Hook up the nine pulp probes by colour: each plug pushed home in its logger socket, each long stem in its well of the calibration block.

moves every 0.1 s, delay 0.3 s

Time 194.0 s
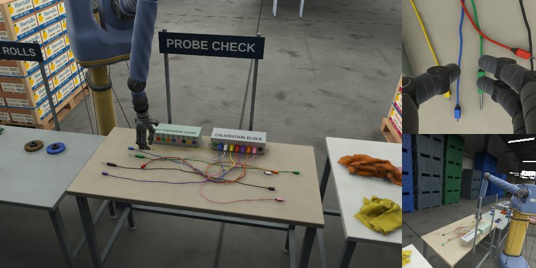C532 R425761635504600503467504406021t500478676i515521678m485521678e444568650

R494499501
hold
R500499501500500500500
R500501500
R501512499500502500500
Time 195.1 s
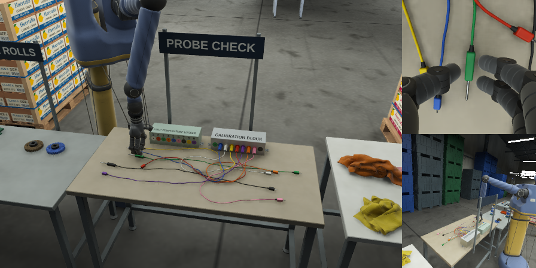C532 R418772634500600501472501404021t500478676i515521678m485521678e447580647

Rt500503500i500495500m500496500
Rt500503501i500495500m500496500
Rt500498501i500501500m500499500
Rt500510496i500492497m500492497
Rt500522489i500482492m500483492
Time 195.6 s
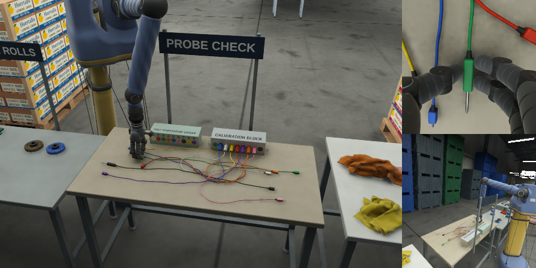C532 R418777634500600500471500404012t500481676i515515678m485516678e447584646

Rt500531483i500475488m500476488
Rm500477489
R500497501
R500485501t500528485i500476489e496490501
R499471501
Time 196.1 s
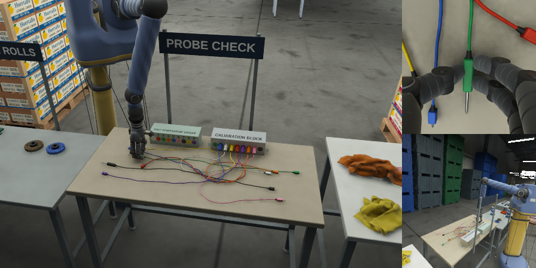C532 R418777633500600500471500404007t500484675i515514677m485514677e447584646

R499456501
R499448502
R501447501
R505450500502502499500e493457517
R516459496503506499500e491465514
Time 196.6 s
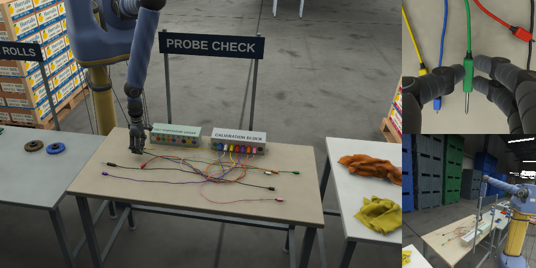C532 R418763633500600500471500404007t500484675i515514677m485514677e445567651

R527468493504511498500
R537479492505515497500
R543487492506516496500
R546494493505516495500
R547497494504517494500
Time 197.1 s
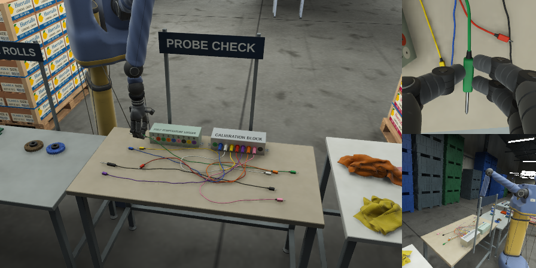C532 R426741632502600503460504409007t500484675i515514677m485514677e441548659

R547498495504517494500
R546498496504517494500
R547498495504517494500
R547498495504517493500
R547498496503517493500e488515488
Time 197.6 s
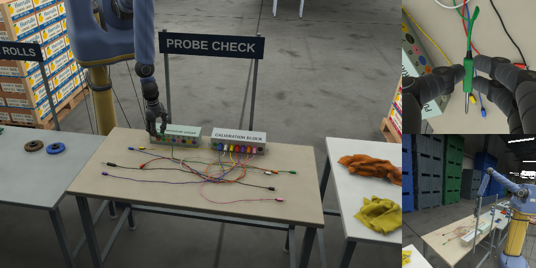C532 R452739628513599510434517427007t500484675i515514677m485514677e436547657

R546499496503517494500e489516488
R546499496504517494500
R547499495504517494500
R545501496503517494500
R542504498502517493500
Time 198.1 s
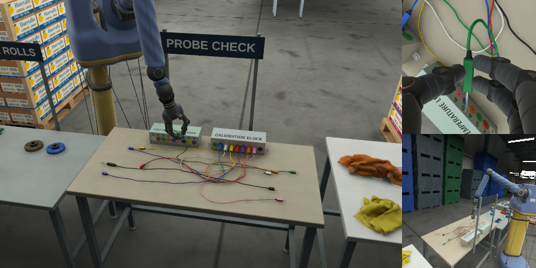C532 R479738625527596511417529453007t500484675i515514677m485514677e430552652

R537511500502517493500
R531518501502517493500
R524527504501517493500
R519533505500517493500
R514540507499517493500
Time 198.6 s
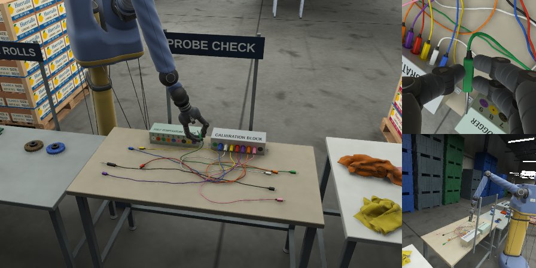C532 R502742623540591506410541483007t500484675i515514677m485514677e429563647

R509543508499517493500
R506537508499514494500
R504527506498510495500
R501514504498506497500
R499504503
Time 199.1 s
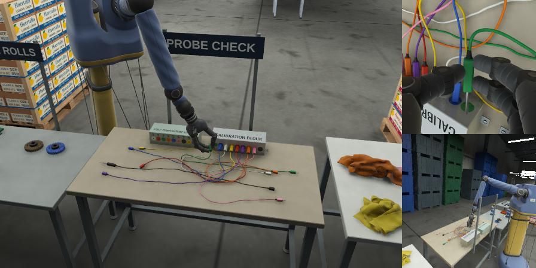C532 R512762625551586493415552512007t500484675i515514677m485514677e435584642

R498498501500500500500
hold
hold
R501499508
R502499515501501500500
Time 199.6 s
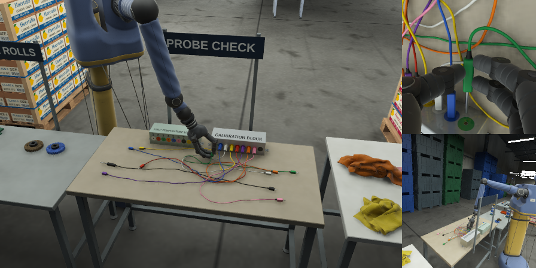C532 R513768626553584488418554517007t500484675i515514677m485514677e437588642

R502498514
R501498510
R500498508e498506498
R500499507e499507498
R499499504
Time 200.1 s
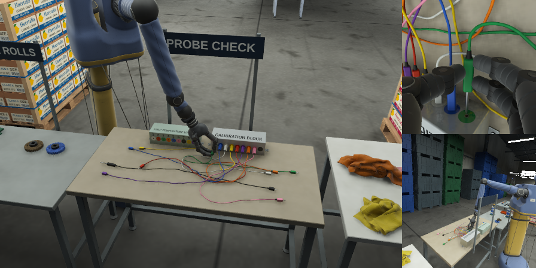C532 R514768631553584488418554518007t500484675i515514677m485514677e437588642

hold
hold
R501498508t500528486i500475488m500477489
R502498514
R502499516
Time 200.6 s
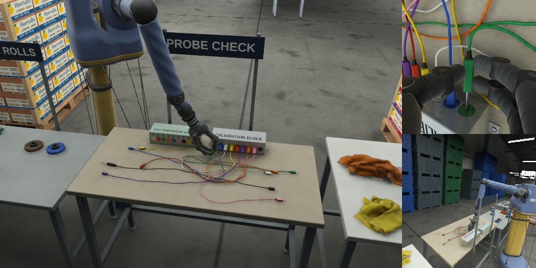C532 R514768633553584489418554518007t500484675i515514677m485514677e436588641

R502499517
R502499515
R502499514
R502499513
R501499512
